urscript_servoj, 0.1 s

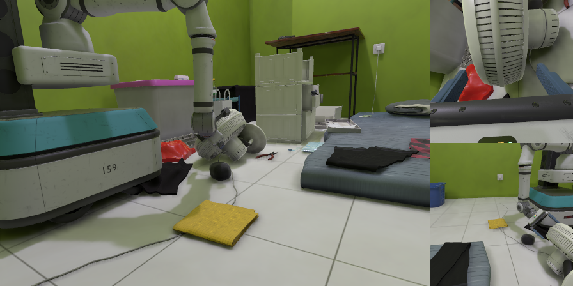R joints 64 86 96 88 69 44, 428 -278 139, 81 46 -36, 11 -73 -68, 110. Torso joints 33. Camera -417 -866 309, 81 55 -19, 55 -83 -5
servoj([1.1138, 1.5072, 1.6789, 1.5340, 1.2030, 0.7636])
rq_move(0)
set_torso([0.033])

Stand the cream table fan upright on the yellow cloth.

servoj([1.0132, 1.5504, 1.6323, 1.6247, 1.2097, 0.7706])
